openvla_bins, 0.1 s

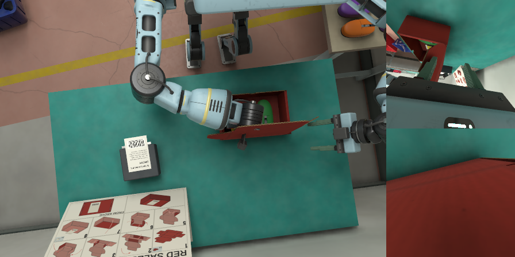R 165 -21 1060, -1 7 100, -100 9 -2, 76. L 376 24 910, -66 11 74, 9 99 -7, 64. Base. Camera 1869, 1 -7 -100

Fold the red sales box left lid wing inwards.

128 128 128 128 128 128 177 114 127 128 127 117 127 149 128 128 128
